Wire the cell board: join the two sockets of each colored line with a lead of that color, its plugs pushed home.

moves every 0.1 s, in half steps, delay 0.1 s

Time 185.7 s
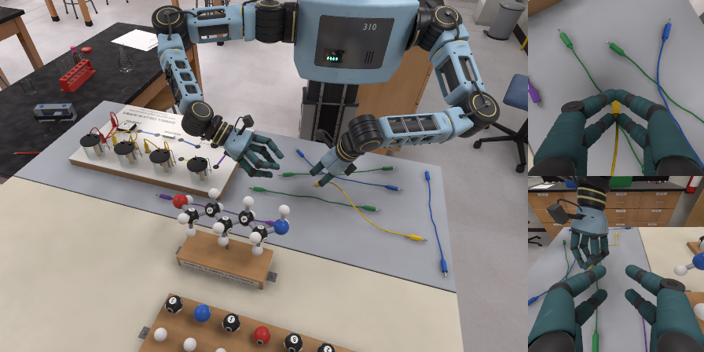C545 R511641404586545476473500404024t519480631i519520631m481520631r481480631e439587483 L544661416474593526574502567000t519505630i519494631m481491630r481508630e633612423

R669522453497496492500e545566390 L582506554445582469500
R672522453497498490500e559580392 L591506542446584478500
R670520452497498490500e572582395 L600504531449588485500
R672520450497498490500e587584399 L603504521454588492500
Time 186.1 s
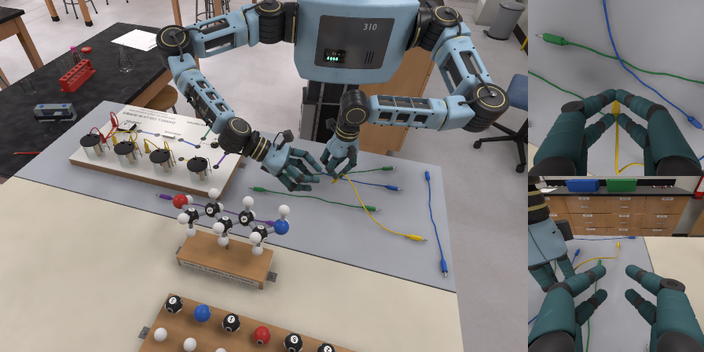C545 R536645396588542479476500403024t519480631i519520631m481520631r481480631e445594466 L557663424498600501596502530000t519505630i519494631m481491630r481508630e635606421

R672520450497498490500e601574401 L601502515458584496500e594446513
R672522450497498490500e613564404 L583502511467568499500e579422509
R670522452497498490500 L560500508478550501500e552408504
R668524451497498492500 L536500506488528501500e528428501
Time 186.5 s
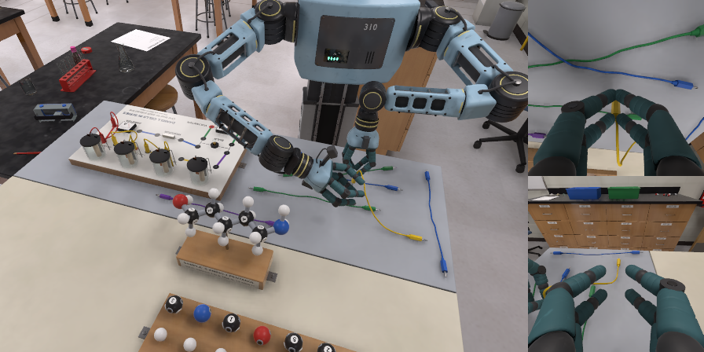C545 R563648388591537480479500402024t519480631i519520631m481520631r481480631e460606449 L572663426496597477599501484000t519505630i519494631m481491630r481508630e648598422

R662526453497498492500
R644536459498498494500
R617546466498500494500
R579562479
